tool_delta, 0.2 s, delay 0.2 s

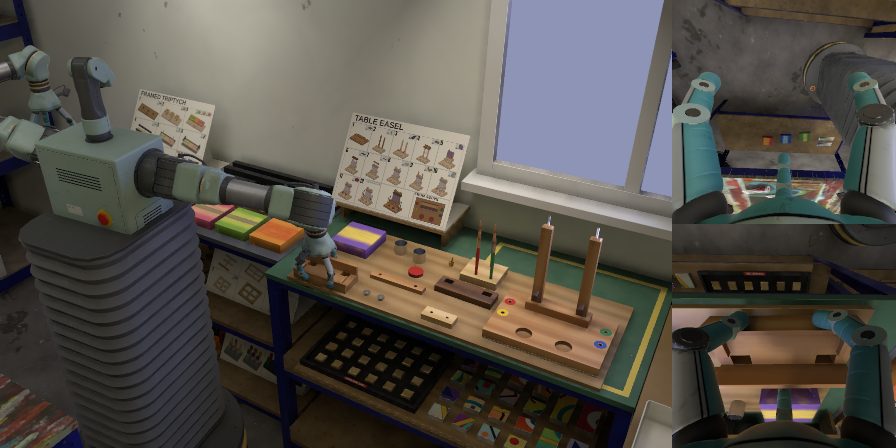R -74 1091 1593, 5 99 9, -46 -5 88, 89, tips 0 -52 146, 42 19 146, -51 31 147. L -925 781 1956, 0 100 0, 100 0 2, 142, tips 0 82 147, 71 -41 147, -71 -41 147. Base. Camera 1131, -1 50 86, 100 3 0

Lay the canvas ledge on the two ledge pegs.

R499501485500500500484t500512499i487501499m521486498 L500500500 B500500500
